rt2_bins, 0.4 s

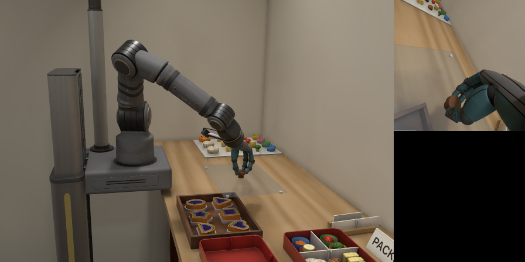R 381 -208 118, 0 0 -100, 87 50 0, 20, tips 13 21 104, 19 54 105, 3 54 105. Base. Camera 9 -1390 547, 18 95 -24, 98 -19 1

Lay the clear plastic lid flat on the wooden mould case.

0 81 80 127 128 128 128 237 128 128 128 127 128 129 128 128 128 128 128 128
